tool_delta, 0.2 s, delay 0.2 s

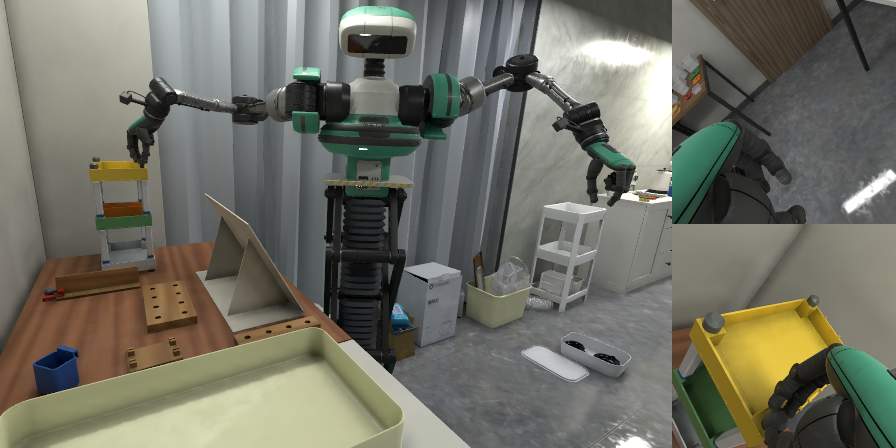R -591 109 1132, -1 100 1, -87 -1 49, 14, tips 14 31 124, 23 60 126, 5 60 125, -10 43 56, -22 42 51. L 648 135 867, -1 100 0, -42 0 91, 11, tips 15 -28 124, 16 -65 125, 6 -43 74, -10 -41 66, -21 -39 60. Base. Camera 479, 1 25 97, 100 -4 0

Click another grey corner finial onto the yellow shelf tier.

R500500507500500500487t501517495i499491497m500492497r500500500l501499501 L500500500500500500501i500500500m500500500r500500500l500500500 B500500500
